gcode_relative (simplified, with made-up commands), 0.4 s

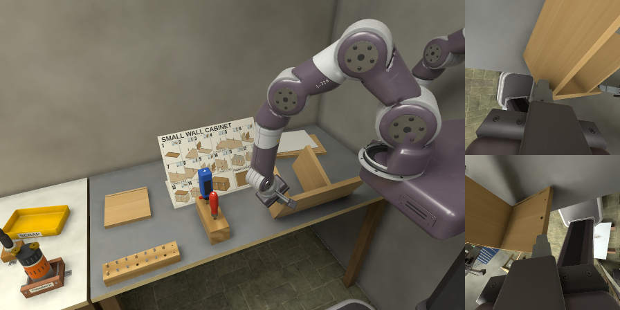R 333 -112 955, -10 53 -84, -32 -82 -48, 0. L 337 273 959, 27 -53 -81, 6 -83 56, 0. Base. Camera -279 698 1659, 76 -31 -57, -39 -92 -2

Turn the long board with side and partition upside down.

T1 G91 G1 X29.7 Y-1.1 Z4.4
T2 G91 G1 X28.9 Y0.8 Z4.4 A0.3 B-0.6 C0.2 S0.0
